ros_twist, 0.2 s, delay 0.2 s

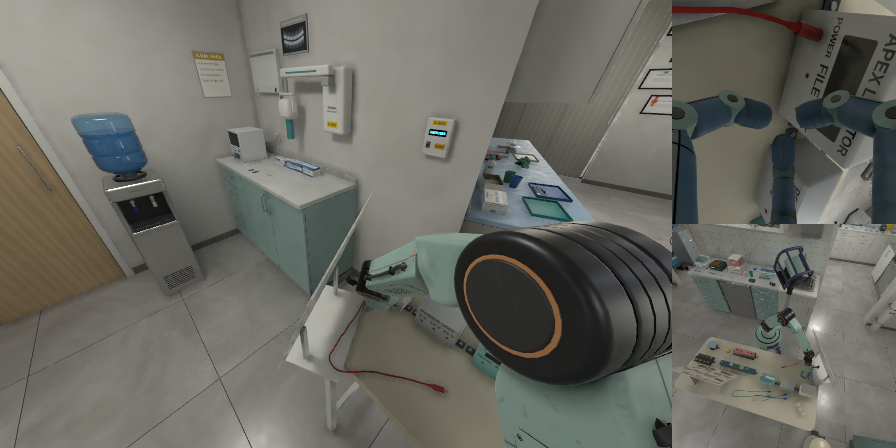R 556 104 941, 51 -22 -83, 45 -76 47, 21, tips 0 -18 133, 16 9 133, -16 9 133. Base. Camera 63 217 1521, 85 7 -52, 8 -100 0

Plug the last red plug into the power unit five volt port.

twist: {linear: {x: -0.189, y: -0.079, z: -0.001}, angular: {x: -0.03, y: 0.26, z: -0.82}}
gripper: {position: 0.021}
thumb: {thumb_x: 0.000, thumb_y: 0.000, thumb_z: 0.000}
index: {index_x: 0.000, index_y: 0.000, index_z: 0.000}
middle: {middle_x: 0.000, middle_y: 0.000, middle_z: 0.000}
cmd_vel: {linear: {x: 0.000, y: 0.000}, angular: {z: 0.00}}
